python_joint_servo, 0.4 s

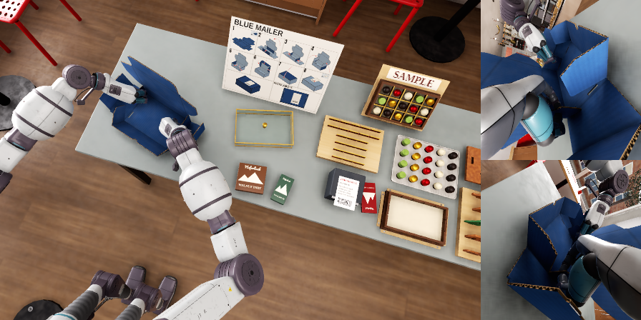R joints 54 33 -50 96 42 -50 -38, 766 -78 834, 51 -16 -85, 28 96 -1, 0, tips 23 47 133, 28 65 136, 9 56 78. L joints 57 26 -34 70 79 -60 -102, 861 141 838, 57 -14 -81, 17 98 -4, 0, tips 22 -50 131, 29 -70 135, 8 -55 81. Torso joints 519. Base. Camera 377 -411 1936, 29 6 -96, 29 -96 2
right.servo_j([0.939, 0.580, -0.880, 1.676, 0.732, -0.869, -0.663])
right.gripper.move(0.000)
right.move_thumb(0.023, 0.047, 0.133)
right.move_index(0.028, 0.065, 0.136)
right.move_middle(0.009, 0.056, 0.078)
left.servo_j([1.002, 0.452, -0.591, 1.218, 1.383, -1.050, -1.781])
left.gripper.move(0.000)
left.move_thumb(0.022, -0.050, 0.131)
left.move_index(0.029, -0.070, 0.135)
left.move_middle(0.008, -0.055, 0.081)
torso.move(0.519)
base.move(0.000, 0.000, 0.000)

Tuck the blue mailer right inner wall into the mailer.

right.servo_j([0.970, 0.607, -0.907, 1.656, 0.885, -0.854, -0.797])
right.move_thumb(0.024, 0.061, 0.127)
right.move_index(0.032, 0.049, 0.124)
left.servo_j([0.903, 0.506, -0.574, 1.387, 1.287, -0.952, -1.610])
left.move_thumb(0.026, -0.062, 0.125)
left.move_index(0.030, -0.056, 0.127)
left.move_middle(0.008, -0.055, 0.080)
base.move(0.000, 0.000, -0.001)
